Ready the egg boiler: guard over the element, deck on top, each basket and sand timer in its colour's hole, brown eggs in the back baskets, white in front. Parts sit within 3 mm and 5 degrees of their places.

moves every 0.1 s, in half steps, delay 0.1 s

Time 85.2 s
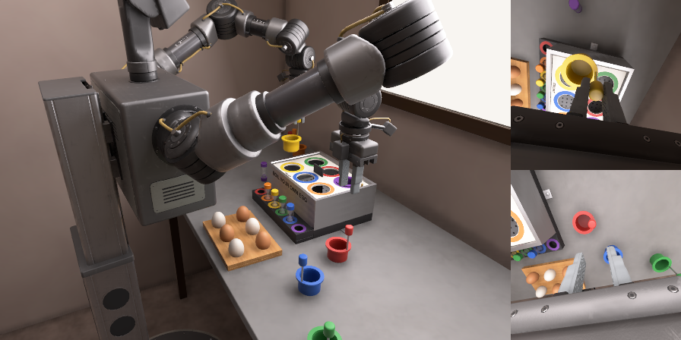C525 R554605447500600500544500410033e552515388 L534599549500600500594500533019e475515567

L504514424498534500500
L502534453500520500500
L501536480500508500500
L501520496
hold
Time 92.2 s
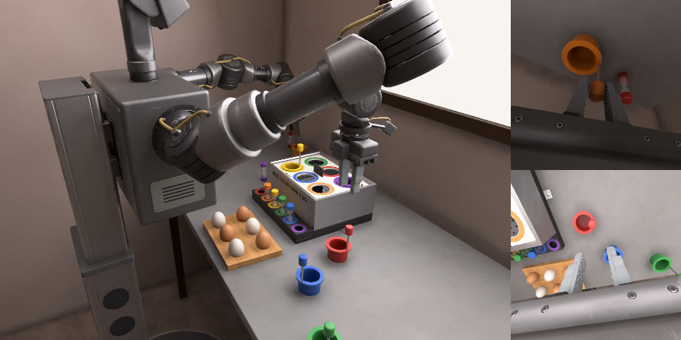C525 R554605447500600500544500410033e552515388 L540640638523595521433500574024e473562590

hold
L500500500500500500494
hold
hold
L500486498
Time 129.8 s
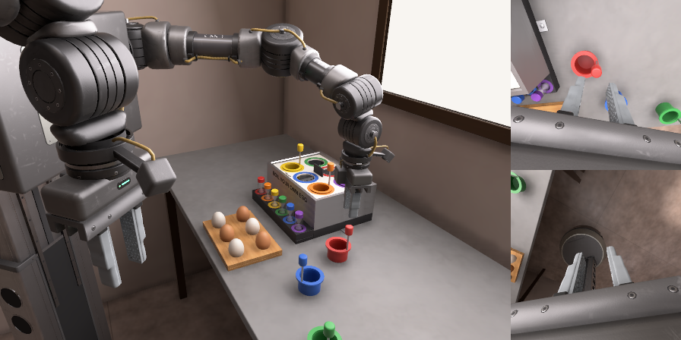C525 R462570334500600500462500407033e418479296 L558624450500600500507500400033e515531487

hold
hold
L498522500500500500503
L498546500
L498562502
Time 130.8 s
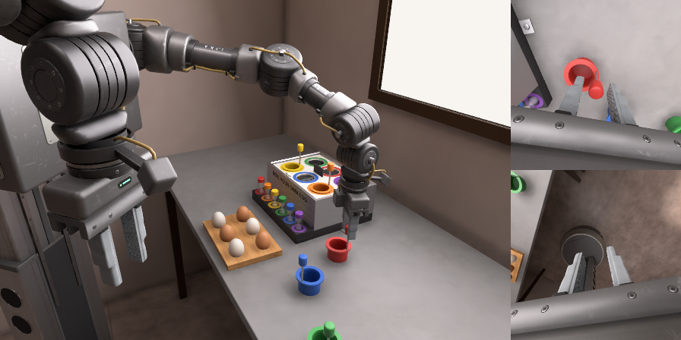C525 R462569335500600500462500408033e418479296 L557640450500600500507500400036e513542482

hold
hold
L500500500500500500494
L500500500
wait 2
L500500500500500500494
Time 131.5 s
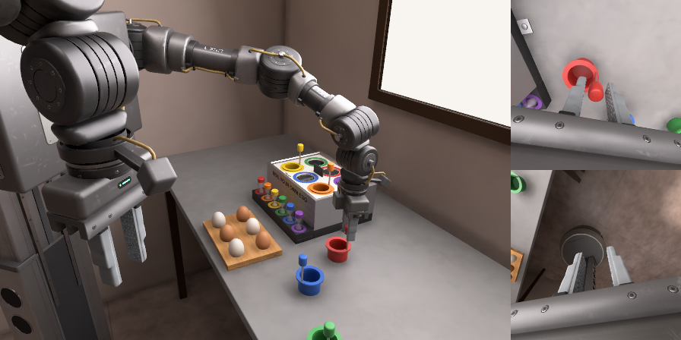C525 R462569335500600500462500408033e418479296 L557641450500600500507500400030e513542482

hold
L500500500500500500494
hold
L500498500500500500494
hold
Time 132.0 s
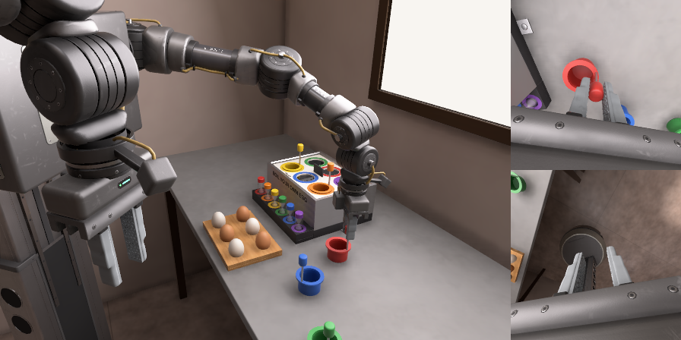C525 R462569335500600500462500407033e418479296 L557640450500600500507500400019e513543482

hold
hold
L498486502
L499464504500498500500
L502436514500494500500
L503412530500486500500
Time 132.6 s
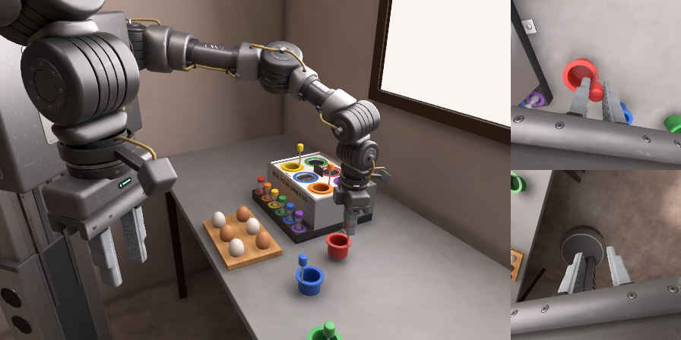C525 R462570335500600500462500408033e418479296 L558634451500600500509500400019e514538486

L504400548500476500500
L504400562500470500500
L505404568500468502500e499430569
L507404570500466502500e493424558
L508408572500464502500e487422557
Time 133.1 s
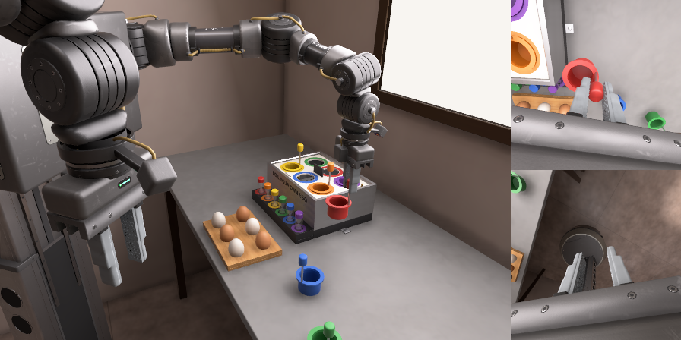C525 R462569335500600500462500408033e418479296 L559609466500600500534500406019e515520503

L509410578500462500500e485430555
L507418582500460500500e480434554
L508420588500458500500e480442550
L509436596500454502500e477452548
L511458604500448502500e479470548
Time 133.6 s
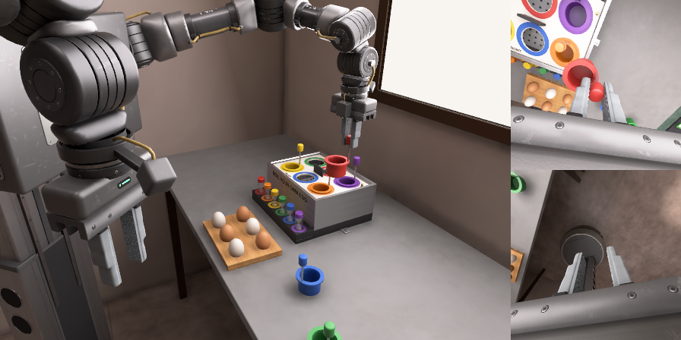C525 R462569335500600500462500408033e418479296 L561588487500600499566500424019e509504517

L512480610500446500500e482490554
L512496613502444500500e484508553
L512512613502444500500e486518549
L512530612500444500500
L511550604500448500500
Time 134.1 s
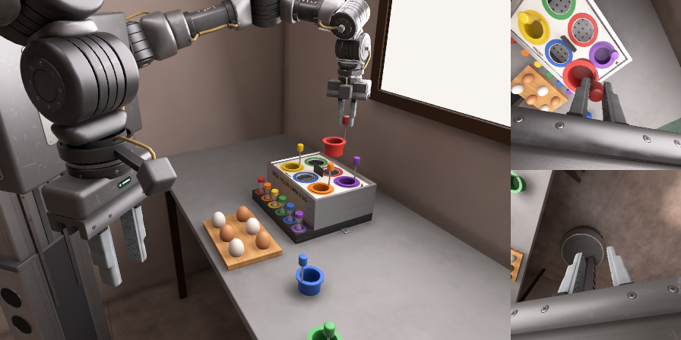C525 R462569335500600500462500408033e418479296 L564588516500600499594500465019e506506530

L509568592500454500500
L507572570502466500500
L505568542502480500500
L503548516
L500522502
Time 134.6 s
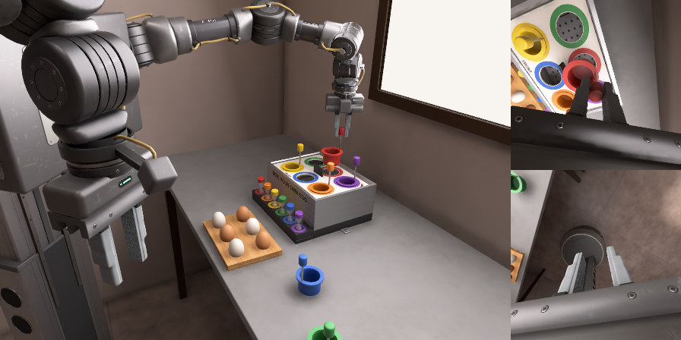C525 R463569335500600500462500408033e417479296 L566605531500600500599500490019e506518533

hold
hold
hold
L498514500500498500500
L498530500500496500500
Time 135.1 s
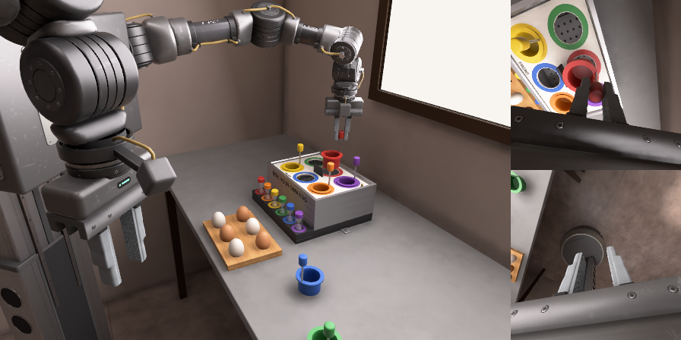C525 R462569335501600500462500408033e418479297 L565607531500600500600500491019e506519533

L498540500
L500540500
L500540500
L500538498
L500532498
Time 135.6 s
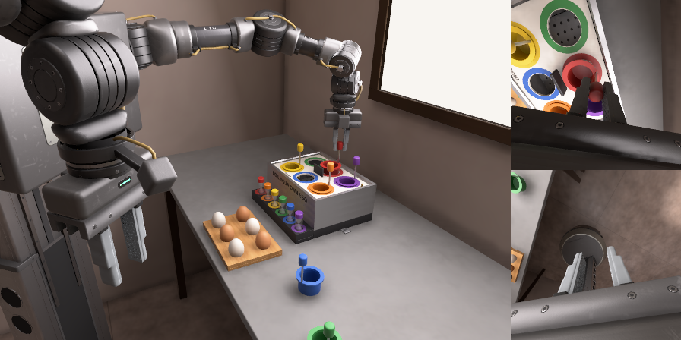C525 R462569335500600500462500407033e418479297 L565617531500600500600500492019e507526533

L500524500
hold
hold
L498500500
hold
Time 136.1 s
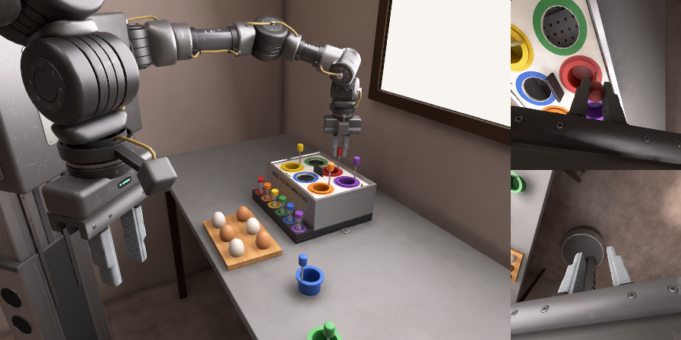C525 R462569335500600500462500408033e418479297 L565620531500600500600500491019e507528532

hold
L500500500500498500517
hold
hold
hold
L500486500
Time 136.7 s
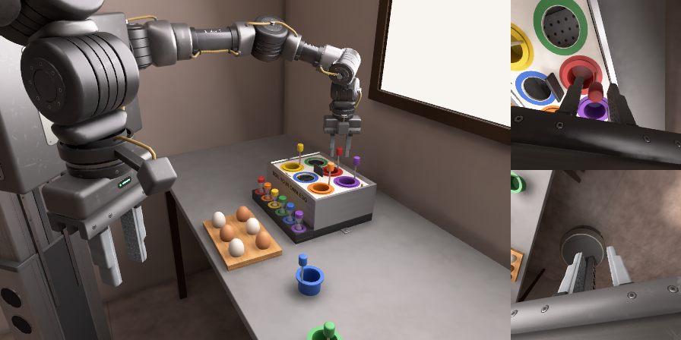C525 R462569335500600500462500408033e418479297 L565620531500600500600500492036e507528532

L500462498500502500500
L498442490500506500500
L494436475502514500500
L488448449504526499500
L481474418506542499500
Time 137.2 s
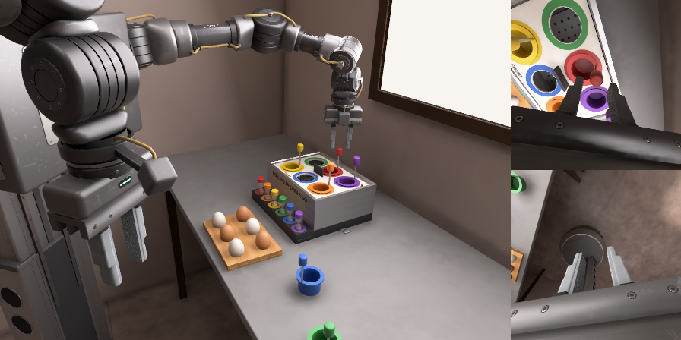C525 R462569335500600500462500407033e418479297 L564608526501600501598500482036e506519534

L477496396508554499500
L475506386510558496500
L477508386510558496500e515486457
L477508386507558495500e516484451
L477508386507558495500
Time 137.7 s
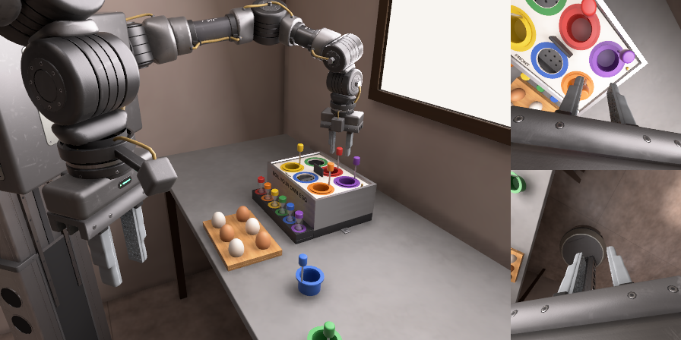C525 R462569335500600500462500408033e418479297 L559608498506600508578500437036e509515525

L476508388505558493500
L478510388505558493500
L478508388505556493500
L479508384503558491500e513492429
L477508382503558491500
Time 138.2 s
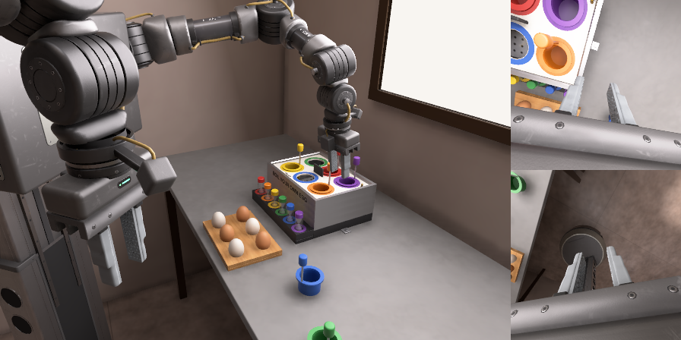C525 R462569335500600500462500407033e418479297 L554610472515599507542500409036e513513509

L477508384503558491500
L477508384500558490500
L477508382498558490500
L477508384498558490500
L477508384498558490500e497500430
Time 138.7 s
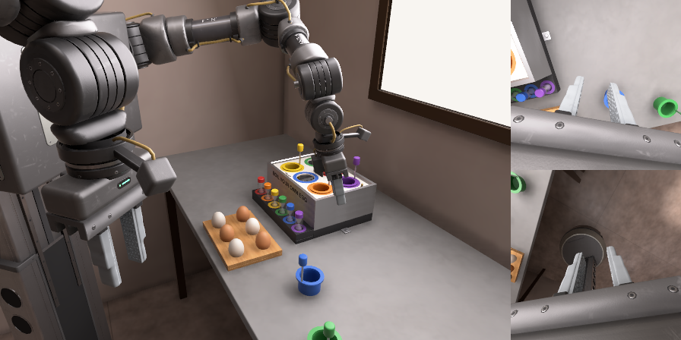C525 R462569335500600500462500408033e418479297 L548612442525597498491500400036e514514491

L476508380496558490500
L474506381495558493500
L473508381495558493500
L474508381495558493500
L473508381493558493500
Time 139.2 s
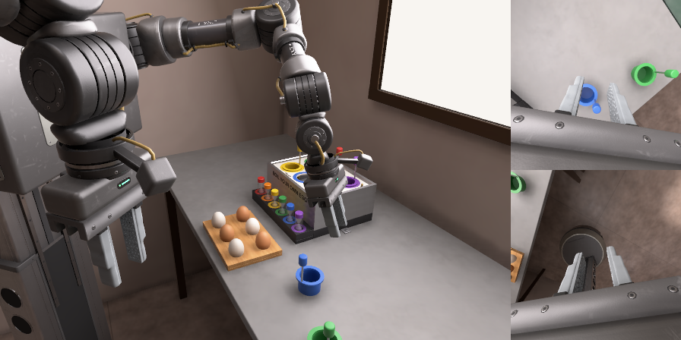C525 R462569335500600500462500408033e418479297 L542615411527594481442500418036e512516473

L473508381491558493500e484512438
L471506381491558493500
L473510385491556493500
L472516391491554495500
L478528412493544497500
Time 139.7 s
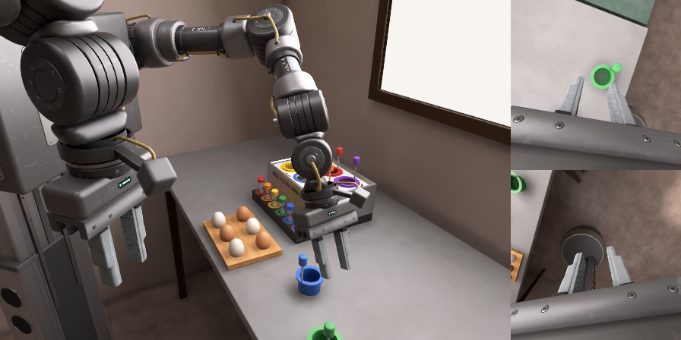C525 R462569335501600500462500408033e418479297 L535617381518591463410500457036e507522456

L487540445496528499500
L494538477496512501500
L497522492
hold
hold
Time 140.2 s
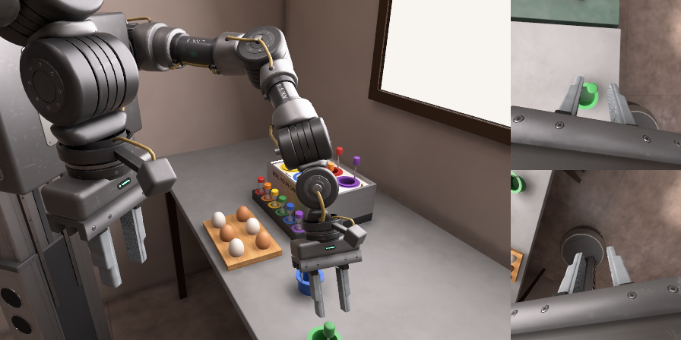C525 R462569335500600500462500407033e417479297 L532624370511590458404500474036e505529450

hold
L500520502
L502544502e498546498
L500562502e494564499
L500562502500500498500e491558495
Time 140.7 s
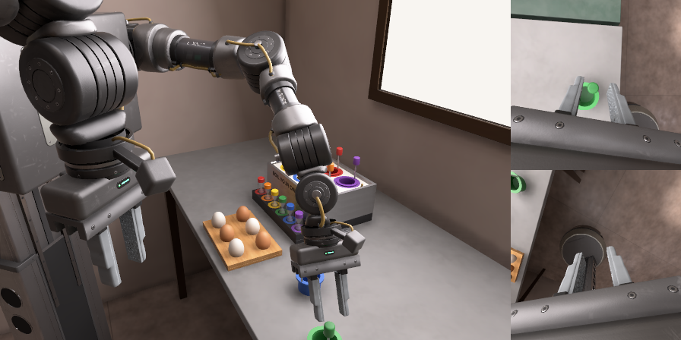C525 R462569334501600500462500408033e418479296 L532630370511590457404499473036e504537450

L500552502e490546491
L500536500
L498516500500500500500
L498506500
hold
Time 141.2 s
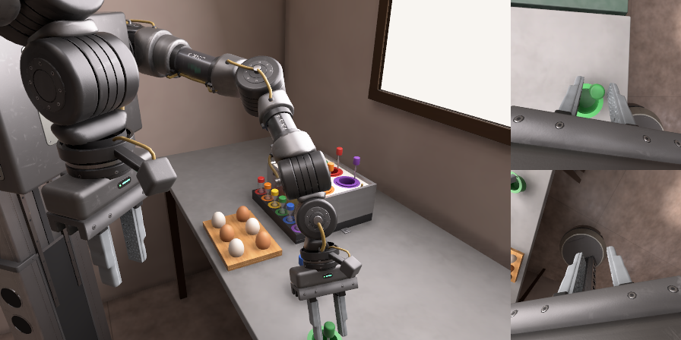C525 R462569334501600500462500408033e418479296 L532640371512590458404500474036e502544449

hold
hold
L500500500500500500494
hold
hold
L500500502500500500494
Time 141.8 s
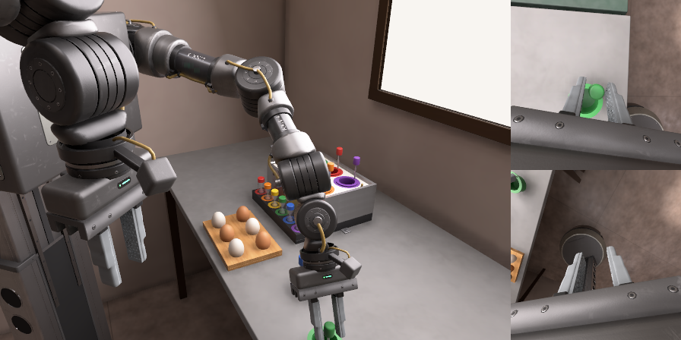C525 R462569335500600500462500408033e418479296 L532640371512590458404500474030e502544449

hold
L500498500500500500494
L500498500
L500498500500500500494
hold
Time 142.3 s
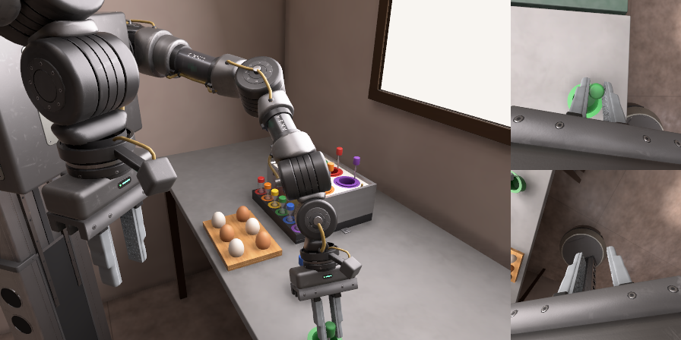C525 R462569335500600500462500407033e418479296 L532640371512590458404500474019e502544449

hold
L500486502
L501464504
L503440520500494500500
L505424546500486500500
L511418569500478500500
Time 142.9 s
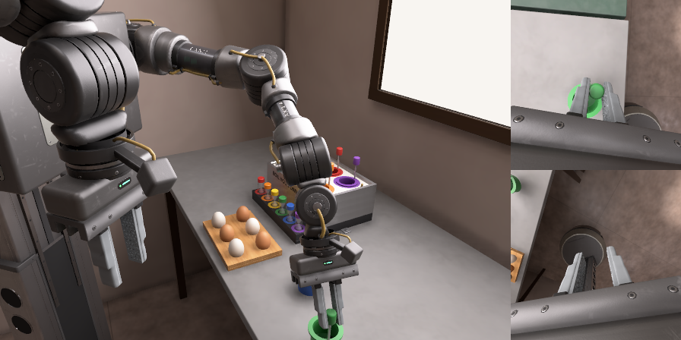C525 R462570334500600500462500408033e418479296 L533627377515590458406501467018e507535455

L514422587500472500500
L515430595500468502500
L518432596500468502500
L518436596500468500500e513438583
L516442601502468500500e509446580
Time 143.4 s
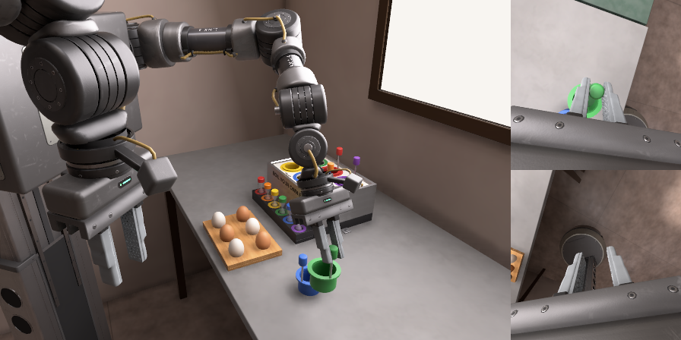C525 R462570335500600500462500407033e418479296 L537609400526589463418500443018e513519478

L517452607502466500500e505456580
L518462613500464502500e502466585
L519472616500462502500e498472585
L519474616500462500500e493474584
L519476616500462500500e490478579
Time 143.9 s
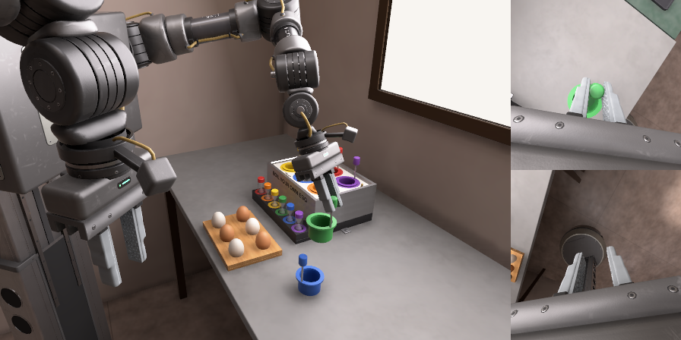C525 R462570335500600500462500407033e418479296 L542600429536590473441500420018e513509500

L519474614502462500500e487478579
L519474616502462500500e483476580
L517474617500462500500
L517474615500462500500
L517474617500462502500
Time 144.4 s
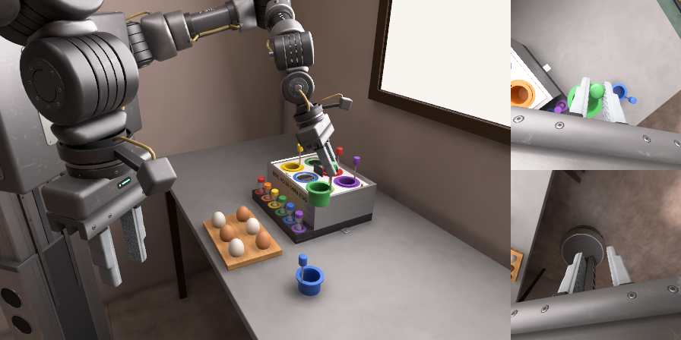C525 R462569335500600500462500408033e418479296 L546594459543590486471499404018e509505521

L517474617502462502500
L515476615502464500500e468484568
L517474615500462500500e466484564
L517474615500462500500e464488565
L515476617500462500500
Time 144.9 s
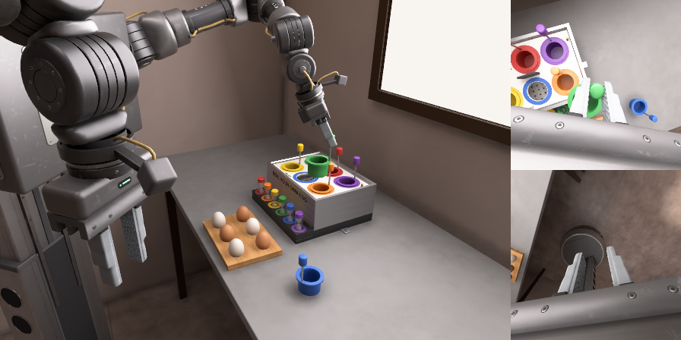C525 R462570335500600500462500408033e418479296 L550588486544590500501499400018e500501539

L515484617502462500500
L515494619502462500500
L515508619502462500500
L515518617500462500500e474518541
L515526615500462500500e476516536
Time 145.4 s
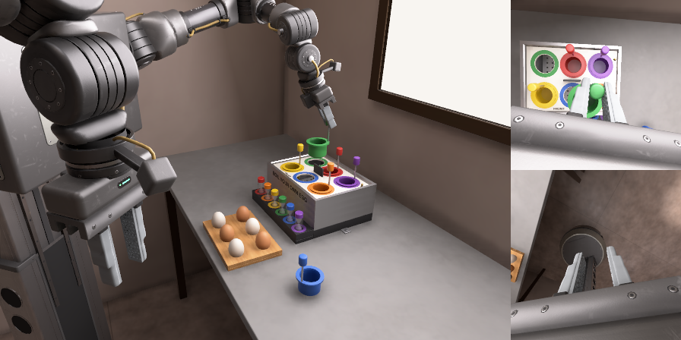C525 R462569335500600500462500408033e417479296 L554588517541590515534500406018e492505552

L514526613500464500500
L512530613502462500500
L512534612502464500500
L513540603502466498500e489542522
L509546582500472500500e493546517
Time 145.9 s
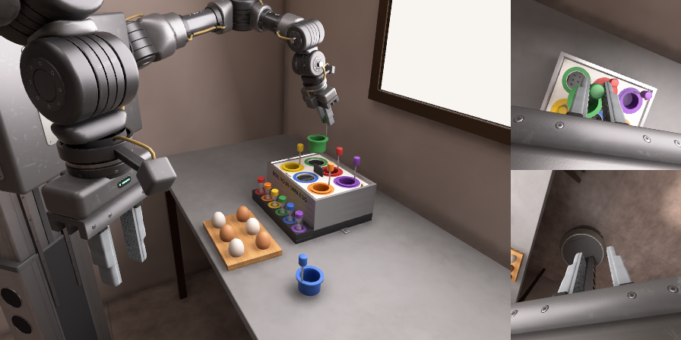C525 R462569335501600500462500408033e417479296 L557596545535590527562500421018e488512559

L504552550500484500500e501544508
L502542522e503530504
L501522504502498498500
L500502498
L497498496500500500500
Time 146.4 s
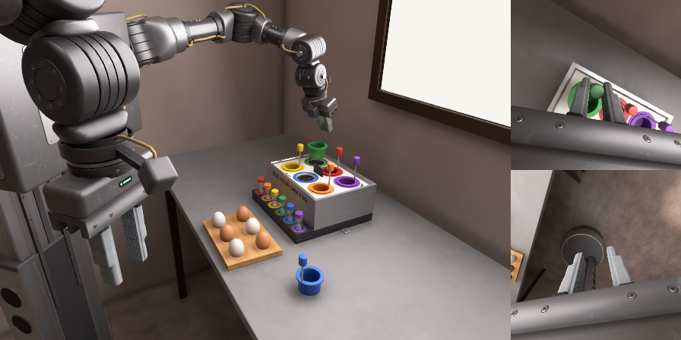C525 R462569335500600500462500408033e418479296 L558604552533589530568500426018e488519561

hold
L500502500
L500514500
L498530498500502502500
L498538498
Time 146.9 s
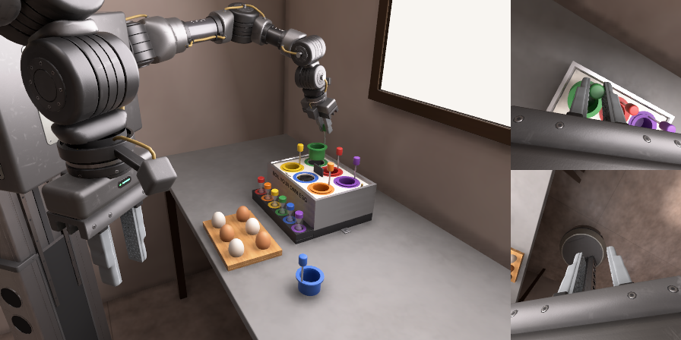C525 R462569335500600500462500407033e418479296 L557607552532590530567500426018e488520560

L500540498
L500540498
L498540500e502530500
L498532500
L498524500
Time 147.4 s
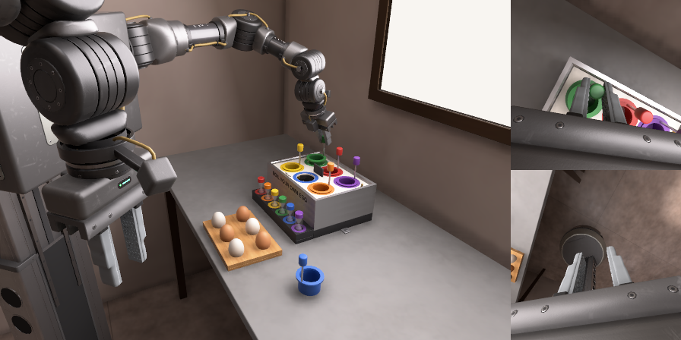C525 R462570335500600500462500408033e418479297 L557617552532590530567501426018e490526559

hold
hold
hold
hold
L500500500500500500517
hold
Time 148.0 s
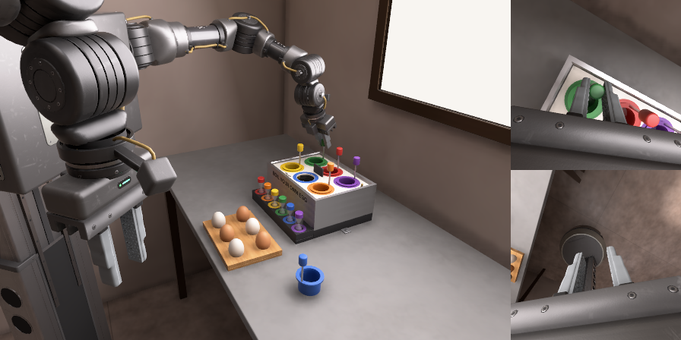C525 R462569335500600500462500408033e418479297 L557619551532590530567501426031e490526559

hold
L498500500
L498496500
L500476500
L500452498
L498434488498506500500
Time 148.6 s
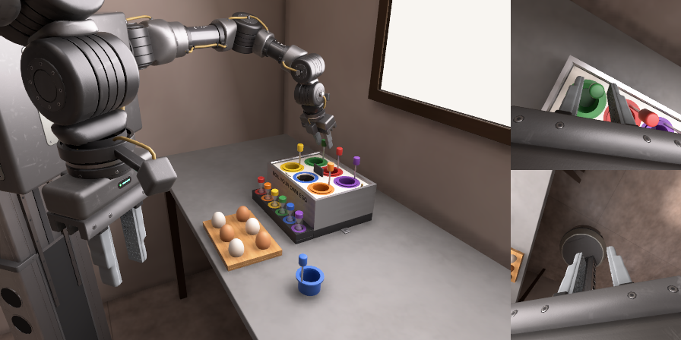C525 R462569335500600500462500408033e418479297 L557616551532590530567501426035e489525560

L494430473498512502500
L486452439497526505500
L479482408495540509500
L476504390496550511500e510490488
L475510384496552511500e519488479
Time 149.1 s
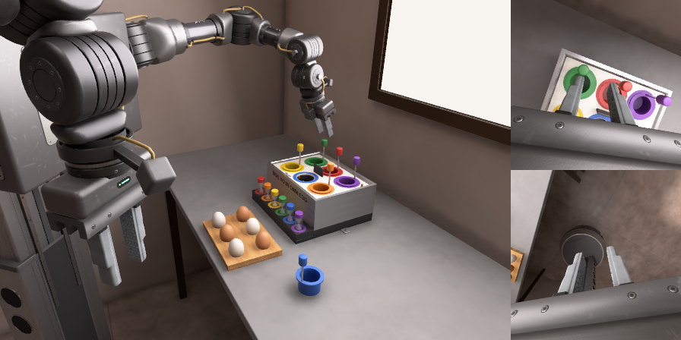C525 R462569335501600500462500408033e418479297 L554605534534592518545501411035e488520560

L473512383496552511500
L473512383496552511500
L471512383496552513500
L471510385498552512500
L469512383500552512500e540492445
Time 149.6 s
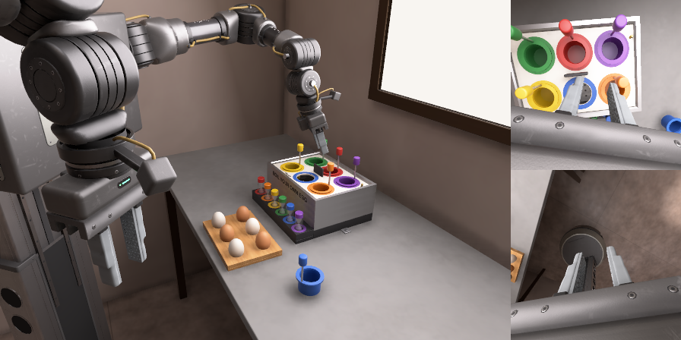C525 R462569335501600500462500408033e417479297 L547608504529596500500501400035e496519551

L471512385500552512500
L471512385502552512500
L470512387502552512500
L469512385504552510500
L470512389504550510500e538496409
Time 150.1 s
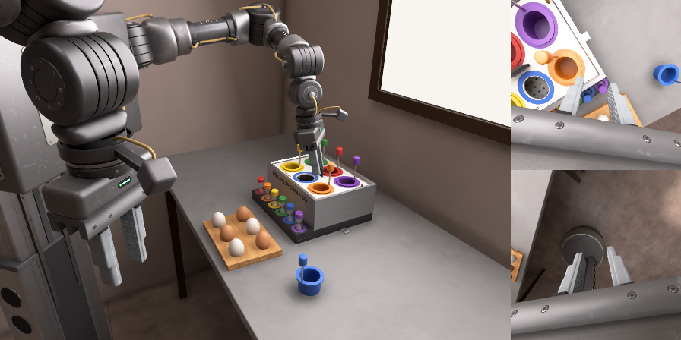C525 R462569335500600500462500408033e418479297 L539611475517598492455500411035e507519532

L470514389506552509500
L470512389508552509500
L470512389508552509500
L470512389508552509500
L472512389509552507500
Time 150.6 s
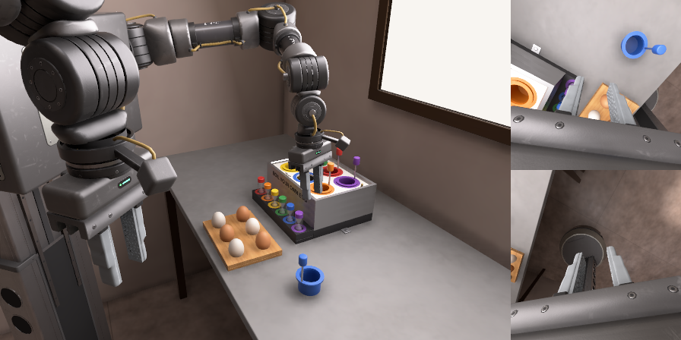C525 R462569335500600500462500408033e418479297 L532614449506599492423500437035e514519505

L472514391509552505500
L473520397509548505500e494502373
L475526411509544503500e487506383
L483534436506532501500e488520415
L490542465502516500500
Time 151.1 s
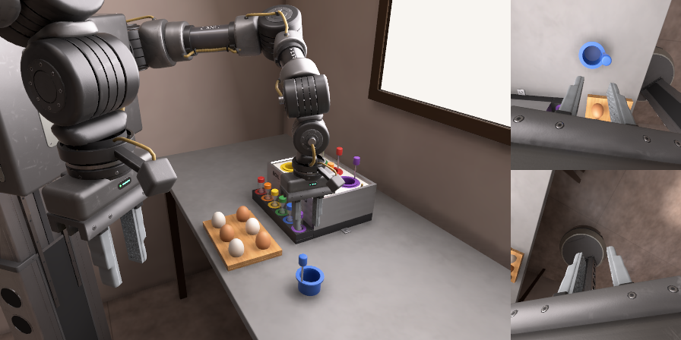C525 R462569334501600500462500407033e417479297 L525620422500600500403500477035e513521475

L498534490500506500500
hold
hold
L498498500
hold
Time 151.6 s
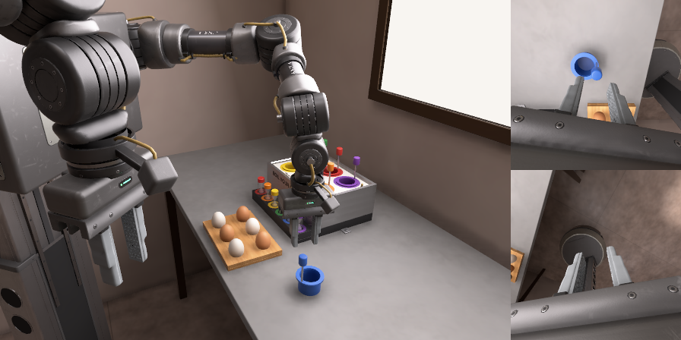C525 R462569335500600500462500407033e418479297 L525625421500600500402500479035e513524472

hold
L500522500
L498544500
L498560500
L500560498
